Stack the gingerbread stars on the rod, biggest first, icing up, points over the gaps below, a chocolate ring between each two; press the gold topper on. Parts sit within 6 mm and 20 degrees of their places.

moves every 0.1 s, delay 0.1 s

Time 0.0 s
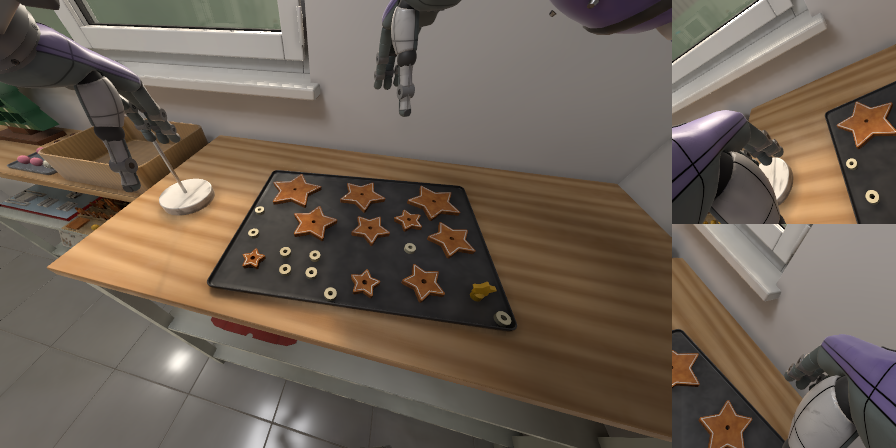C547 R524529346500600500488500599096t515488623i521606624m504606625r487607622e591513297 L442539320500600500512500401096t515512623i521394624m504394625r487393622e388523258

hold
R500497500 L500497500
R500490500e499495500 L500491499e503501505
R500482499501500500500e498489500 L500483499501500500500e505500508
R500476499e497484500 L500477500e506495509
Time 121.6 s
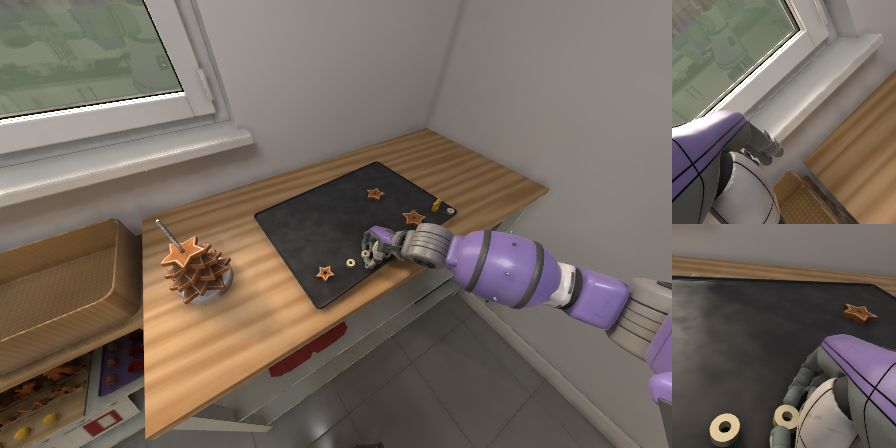C547 R522628342459591497493500600010t518528606i518563608m506544574r490540566e605571276 L380542313500600500529500404096t515512623i521394624m504394625r487393622e377529224

R500491500i500498499m500500499r500500499
R498480499500499500500t500503498i501496497m500500497r500500497
R487471498500498500500i501496498
R475468495500496500500t500502499m500500497r500500497e492493515
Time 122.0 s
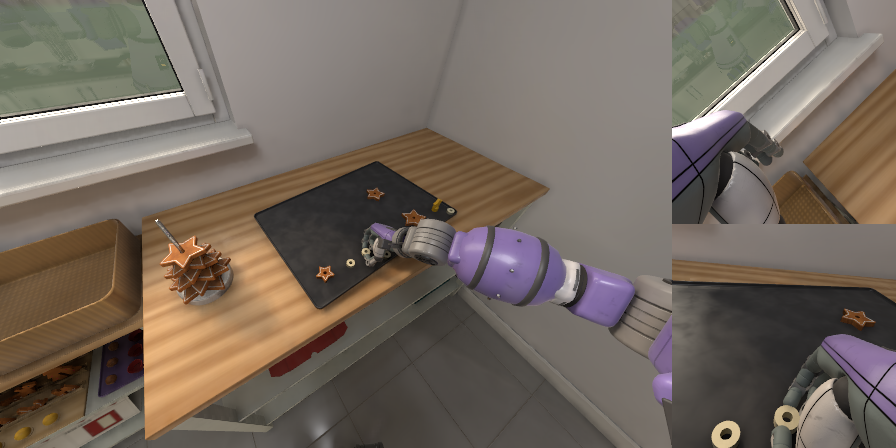C547 R522624342460591497493500600009t517529606i518562607m506544573r490540565e606570276 L380542313500600500529500404096t515512623i521394624m504394625r487393622e377529224

R464469493500495500500m500500497r500500497e485497520
R459472493500494500500m500500497e478501522
R456474492499493500500i500496499m500500497r500501497e474503524
R456473492500493500500m500500497e471501524
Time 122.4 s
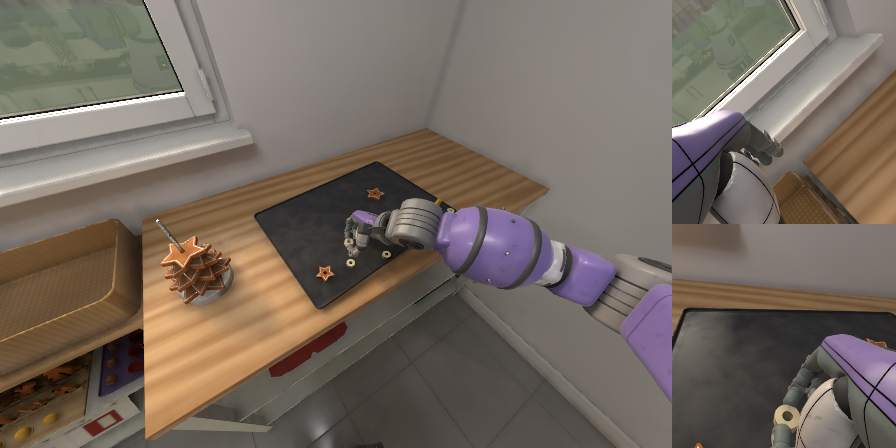C547 R508611339460591494486500599008t518530606i518562607m506544569r490540561e599569284 L380542313500600500529500404096t515512623i521394624m504394625r487393622e377529224

R456475491500493500500e469500524
R456473492500493500500
R456474492500493500500
R456473492500493501500
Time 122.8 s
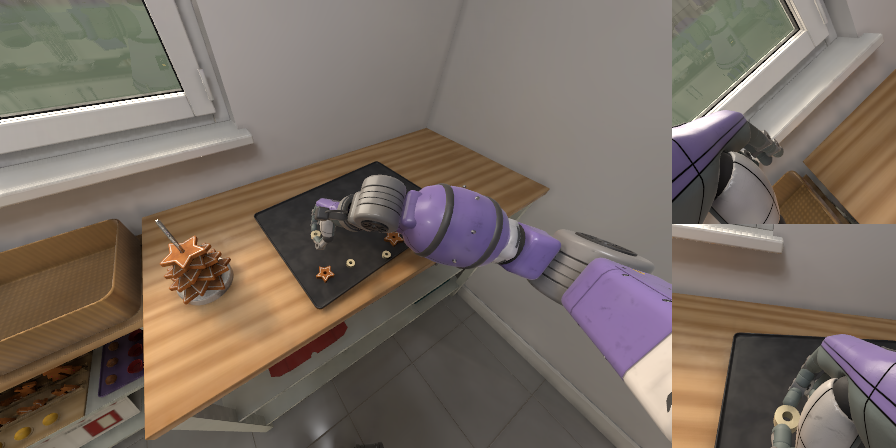C547 R488599335461592490475500597008t518530606i518562608m506544567r490541560e585569295 L380542313500600500529500404096t515512623i521394624m504394625r487393622e377529224

R456474492500493501500
R457474492500494500500e461488518
R456473492500494500500e459484517
R456474492500493500500e459484514
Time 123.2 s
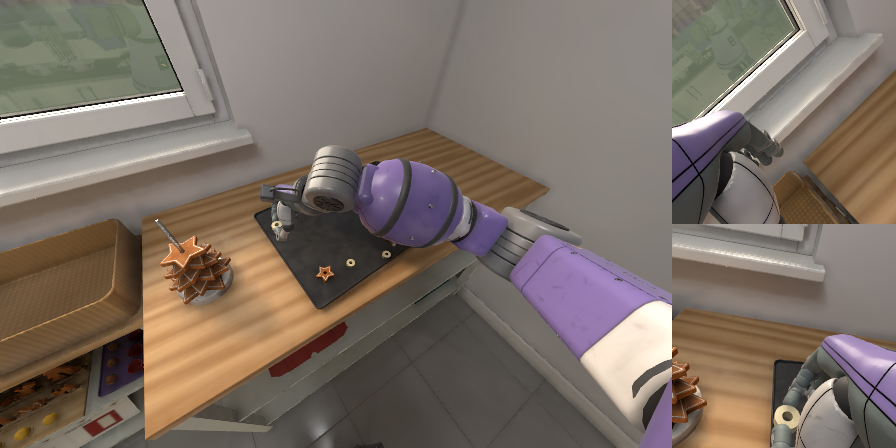C547 R469587331462591486465500594008t518530606i518562608m506544566r490541560e568565304 L380542313500600500529500404096t515512623i521394624m504394625r487393622e377529224

R456475492500493500500e458485511
R456475492500493500500e457484508
R454478491500493501500e457483505
R453484491500494501500
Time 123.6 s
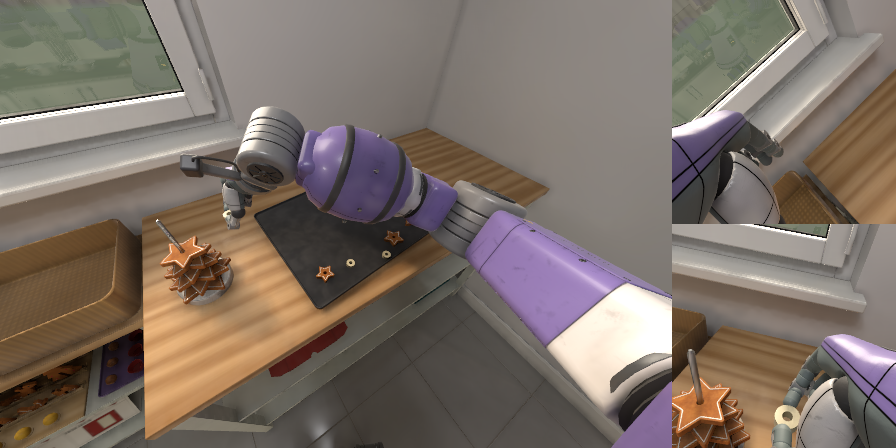C547 R450576328464591482456500590008t518530606i518562608m506544566r490541560e549558309 L380542313500600500529500404096t515512623i521394624m504394625r487393622e377529224

R455490492501494500500
R462496493501495500500t500502499i501495498r500500499e468487497
R478498496500497501500t500503499m500501499r500501498e483489499
R494499499i501494497m500501498
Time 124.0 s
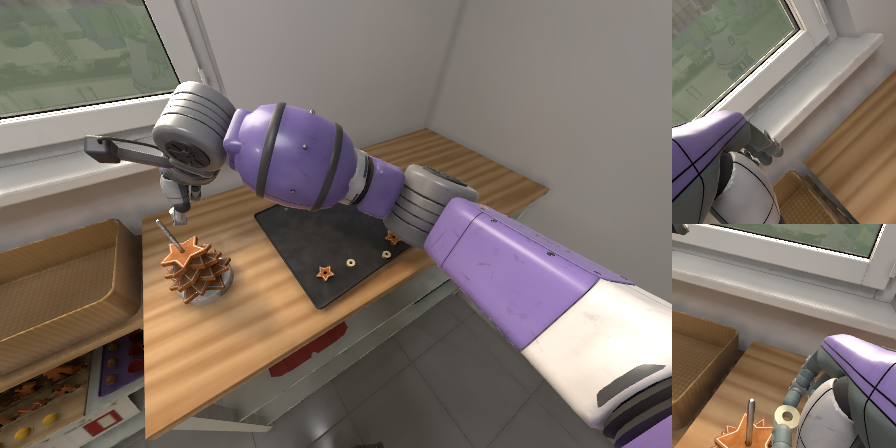C547 R431571324466592479447500585008t518530606i518562608m506544566r490541559e532552309 L380542313500600500529500404096t515512623i521394624m504394625r487393622e377529224

Ri501495498r500501498
Rt500501499i501496498r500500499
Rm500500501r500500501
hold
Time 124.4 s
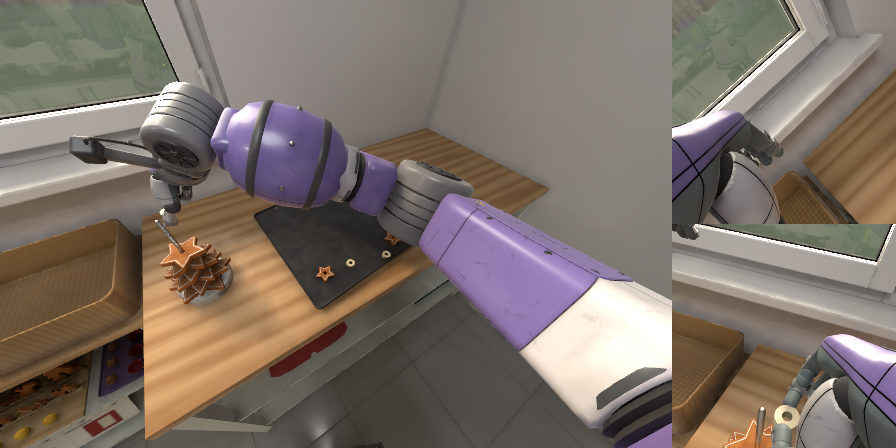C547 R429571324465591478447500585008t518530607i518562608m506545565r490542557e531551309 L380542313500600500529500404096t515512623i521394624m504394625r487393622e377529224

R494500500
R483500498e486488499
R480502497e485483499
R487504498m500499501r500499501e491489500
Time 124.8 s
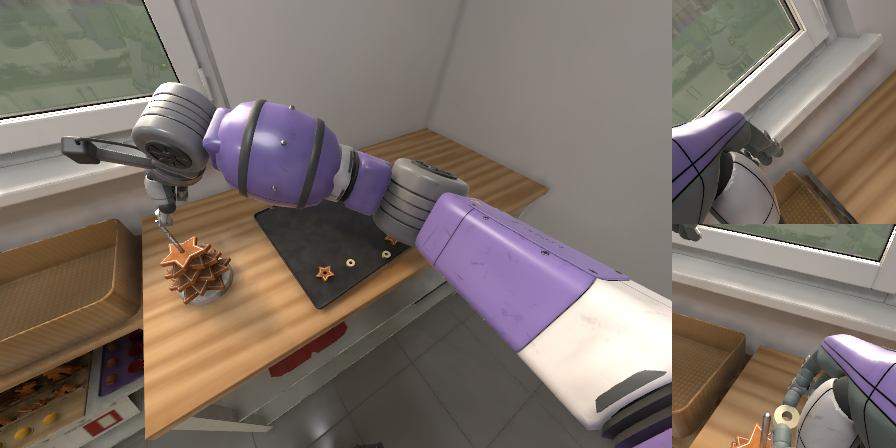C547 R425571323465591478447500585008t518530606i518562608m506545566r490542558e528548308 L380542313500600500529500404096t515512623i521394624m504394625r487393622e377529224

R494505499e497495500
R499507500e500497501
R500508500e502497501
R501513500e503500501
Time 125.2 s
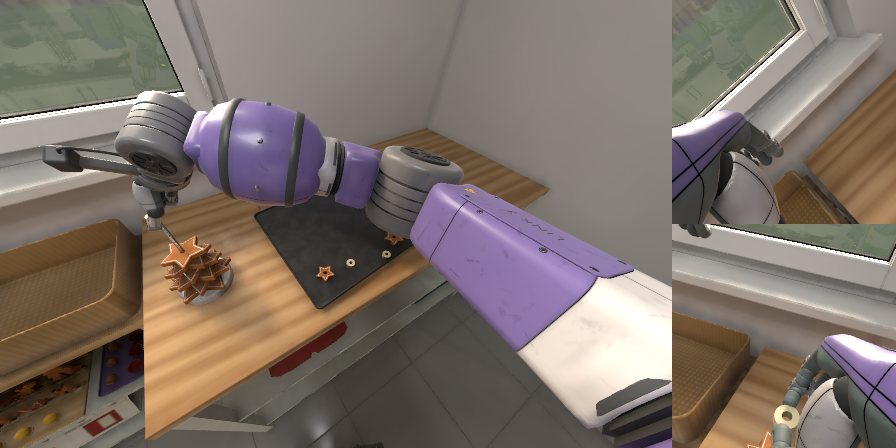C547 R422573323465591478447500585008t518530606i518562608m506544567r490541559e526545308 L380542313500600500529500404096t515512623i521394624m504394625r487393622e377529224

R500519500e503500501
R500530500e503500501
R500536500e502504500
R500538500e501512498
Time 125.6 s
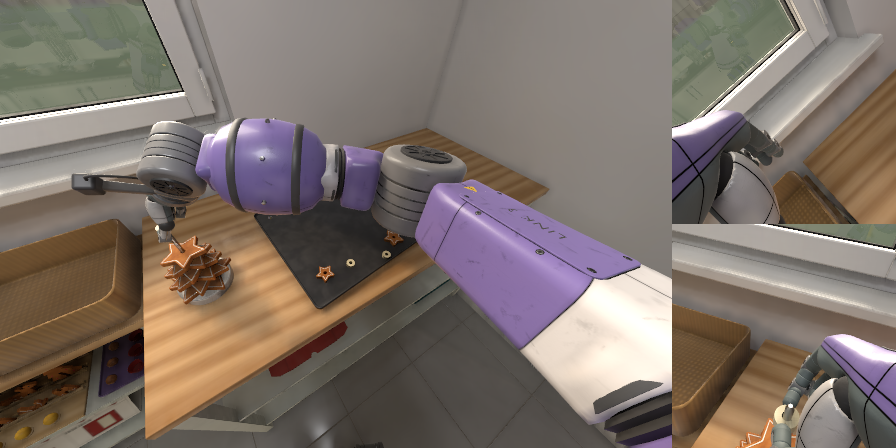C547 R422583323465591478447500585008t518530606i518562608m506544567r490541559e527545309 L380542313500600500529500404096t515512623i521394624m504394625r487393622e377529224

R501533500
R500522500
R500512500i500498499
R500504500t500499500i500499500
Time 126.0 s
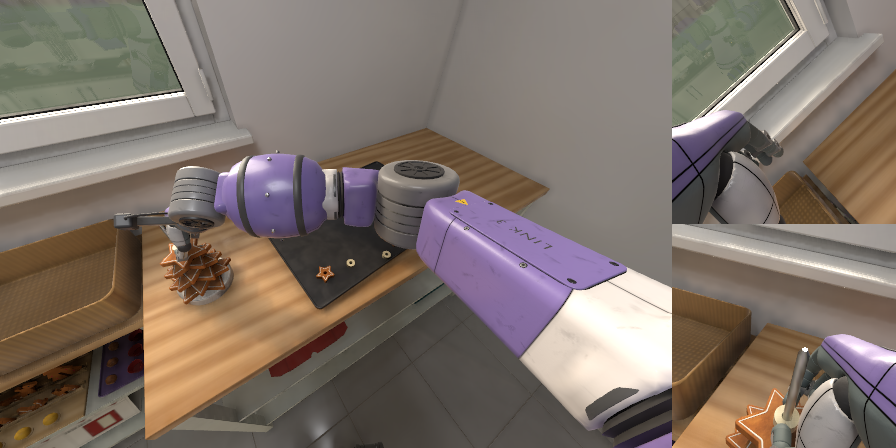C547 R422596323465591478447500585008t518530606i518562608m506544567r490541559e528550308 L380542313500600500529500404096t515512623i521394624m504394625r487393622e377529224

Ri500501500
Rt500498500i500502500
Rt500498500i500503500
Rt500497500i500503500
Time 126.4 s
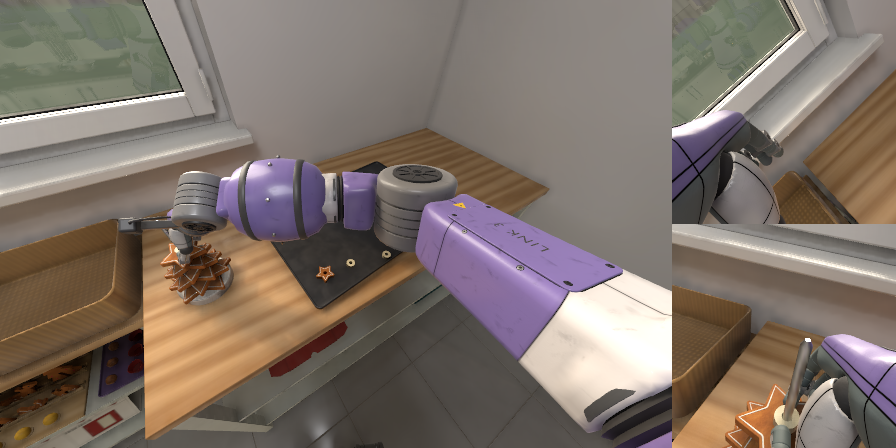C547 R422597323465591478447500585010t518529607i518563608m506544567r490541559e528551307 L380542313500600500529500404096t515512623i521394624m504394625r487393622e377529224

Rt499495500i499506500m500500503r500499503
Rm500500505r500499504
Rt499498500m500500506r500499505
R502496501r500500504
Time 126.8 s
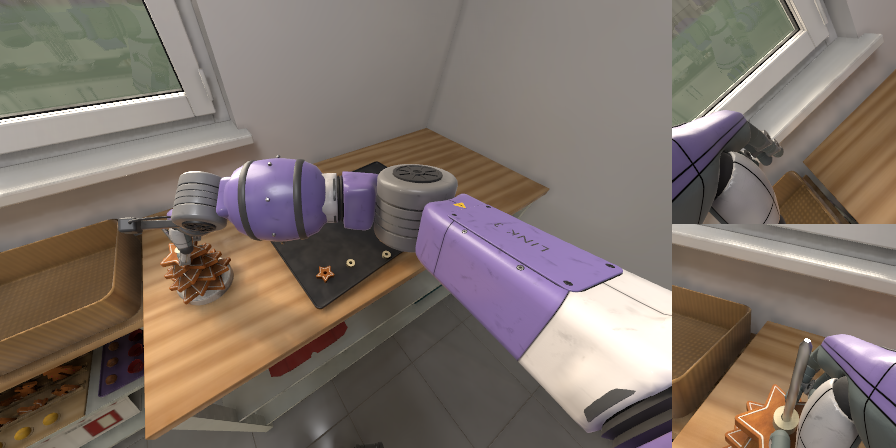C547 R422597323465591478447500585017t517524606i517569608m506543569r490541562e528551307 L380542313500600500529500404096t515512623i521394624m504394625r487393622e377529224

R507485505i500500499m500500503
R517478510
R531483517500501499500
R542491522500503500500t499496500i499504500e539493509
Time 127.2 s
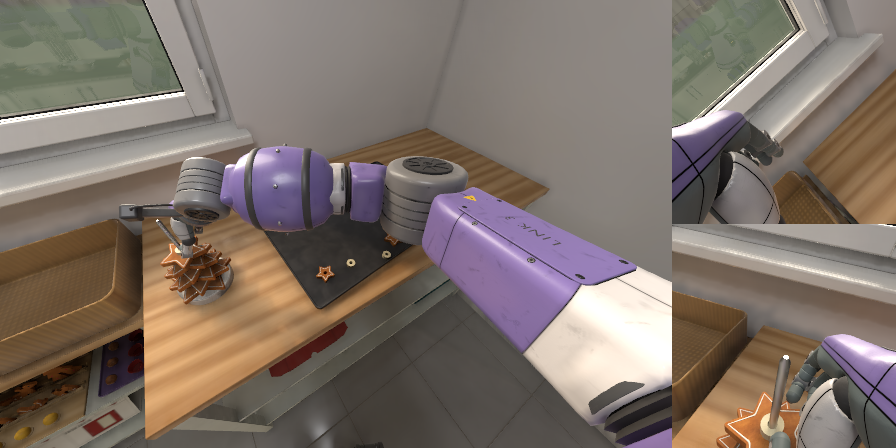C547 R426592325465591478447500585018t517524606i517570608m506543574r490541565e532548309 L380542313500600500529500404096t515512623i521394624m504394625r487393622e377529224

R548497522500505500500t499491501i499509501e545496507
R551502519500508500500t499491502i499509502e546500504
R551506515499510500500t499494502e545504500
R550507513499511500500e543505496
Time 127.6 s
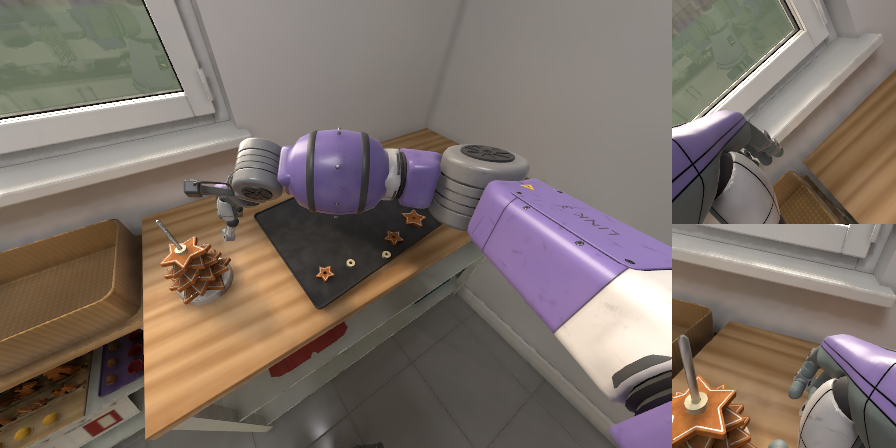C547 R446590334464591482454499589029t516517607i516577608m506543574r490541566e550547312 L380542313500600500529500404096t515512623i521394624m504394625r487393622e377529224

R551508513500513499500e543504493
R551509512500513499500e541504491
R550508512500512500500e540504489
R552509513500512500500e540503487
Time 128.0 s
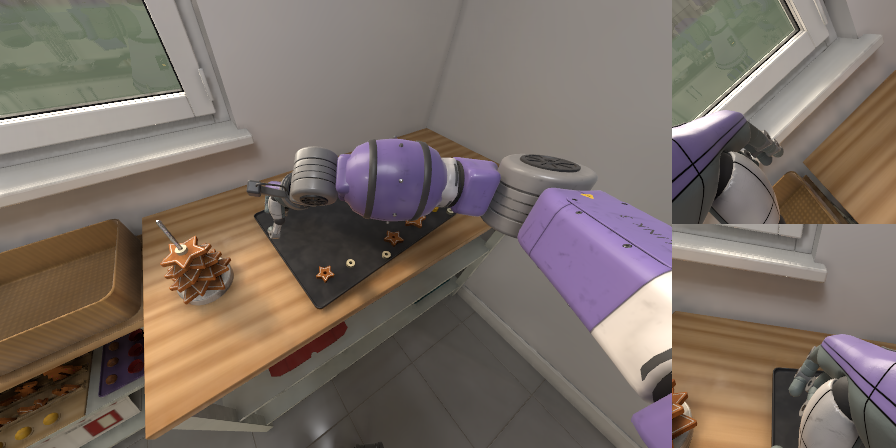C547 R468593340461591489471500596032t515514609i516579609m506543574r490541566e569549309 L380542313500600500529500404096t515512623i521394624m504394625r487393622e377529224

R552509513500512500500e538502485
R551508513499512499500e535501484
R551508513499512499500e533500482
R551509513500513500500e532499481
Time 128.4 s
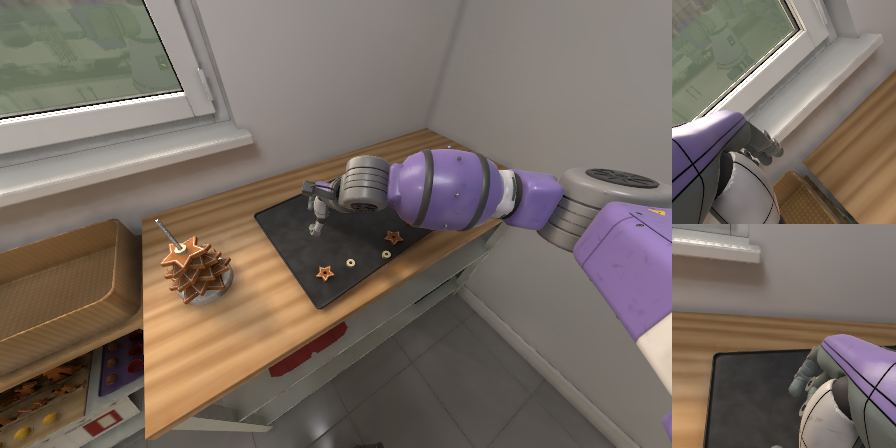C547 R491596346459591496489500599032t515514609i516579609m506543574r490541566e586550303 L380542313500600500529500404096t515512623i521394624m504394625r487393622e377529224

R551508513500513500500
R551509512500512500500
R551507513500512500500
R550508512500512499500
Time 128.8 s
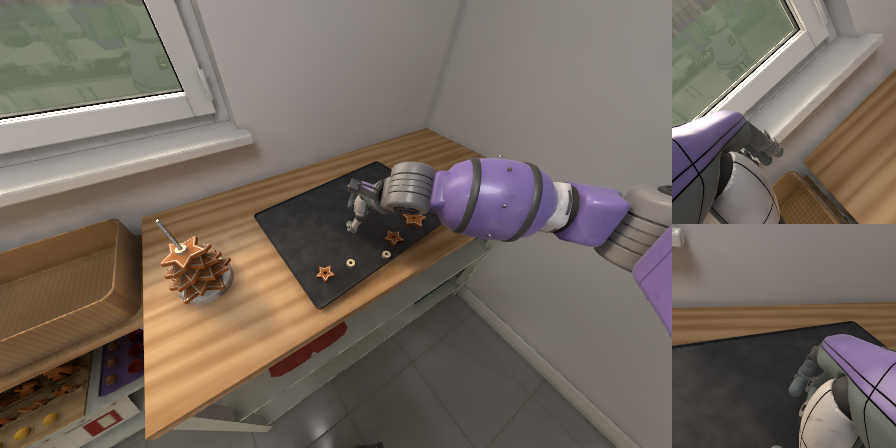C547 R514600352459591504509500600032t515514609i516579609m506543574r490541566e600550294 L380542313500600500529500404096t515512623i521394624m504394625r487393622e377529224

R550508513500513499500e520494482
R550509513500513500500e519493482
R551508513500512500500
R550510512500512500500
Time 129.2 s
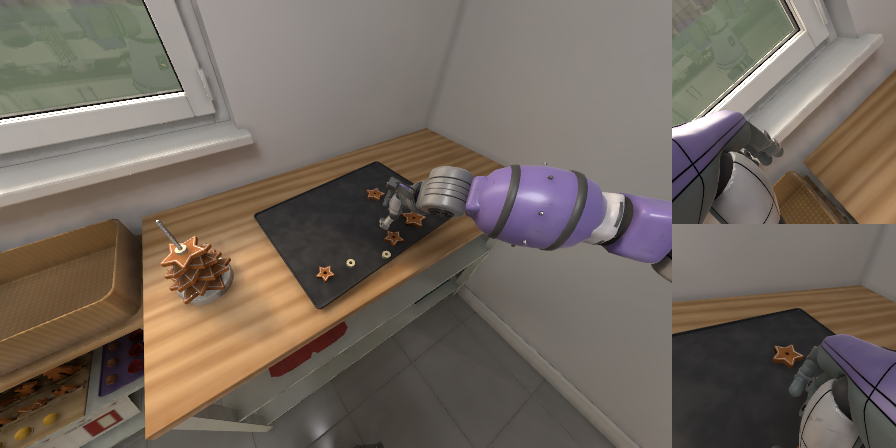C547 R536604358461591511528500596032t515514609i516579609m506543574r490541566e609548285 L380542313500600500529500404096t515512623i521394624m504394625r487393622e377529224

R549511512500512500500
R547513512500512499500
R544515511500511499500
R536515509500509500500
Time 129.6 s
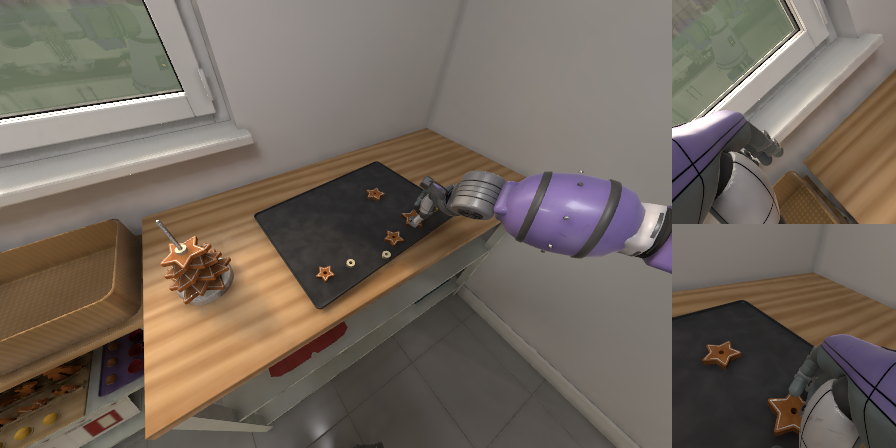C547 R558609364463591518544500590032t515514609i516579609m506543574r490541566e614548278 L380542313500600500529500404096t515512623i521394624m504394625r487393622e377529224

R518508505e502498498
R505502501
hold
hold
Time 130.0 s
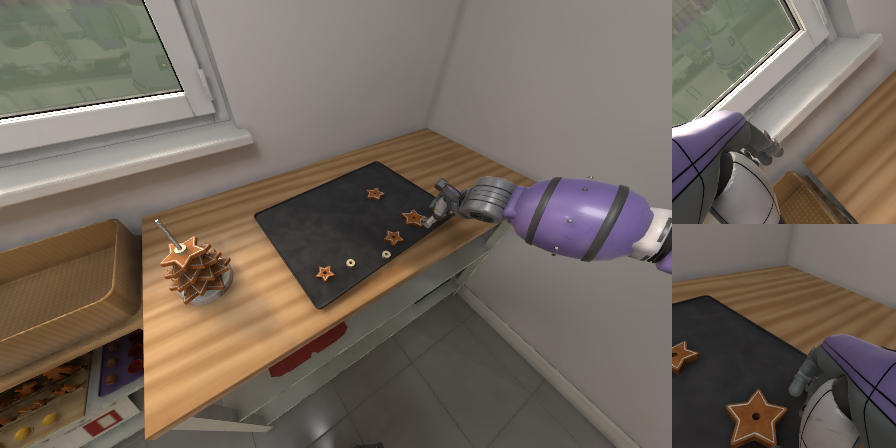C547 R567612366465591521551500586032t515514609i516579609m506543574r490541566e616547277 L380542313500600500529500404096t515512623i521394624m504394625r487393622e377529224

R497512511
R494524521
R493526520
R495522514
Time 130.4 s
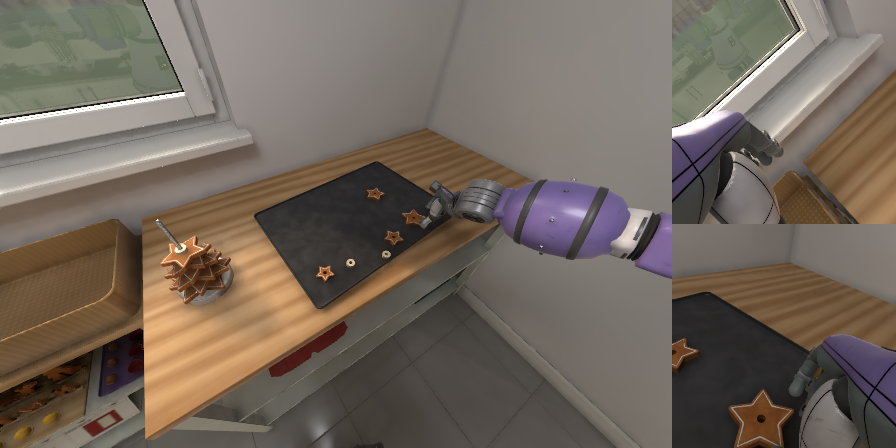C547 R566618370465591521551500586032t515514609i516579609m506543574r490541566e612550281 L380542313500600500529500404096t515512623i521394624m504394625r487393622e377529224

R498519507
R499517502t501503498i500498498
R499510500t501505498i500495498
R499505500
